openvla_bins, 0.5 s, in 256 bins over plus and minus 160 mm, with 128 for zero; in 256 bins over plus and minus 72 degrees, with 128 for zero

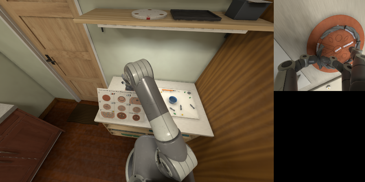R -53 21 1006, 9 52 85, 54 -74 40, 7, tips 0 -17 158, 30 101 173, 0 13 160, -30 100 173. Base. Camera 1702, 0 -63 -77

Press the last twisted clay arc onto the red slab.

119 128 129 128 129 130 0 128 128 128 128 128 128 128 128 128 128 128 128 128 128 128
